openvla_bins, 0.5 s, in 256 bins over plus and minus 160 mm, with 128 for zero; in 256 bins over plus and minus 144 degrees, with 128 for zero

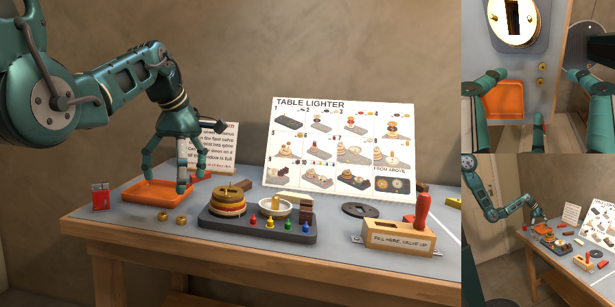R -117 52 617, -7 98 20, -67 10 -73, 111, tips 0 -66 153, 53 31 153, -55 32 153. Base. Camera 300, 4 -97 -24

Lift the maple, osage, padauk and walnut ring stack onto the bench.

193 119 132 129 129 127 156 128 133 128 120 124 127 135 124 127 128 128 128
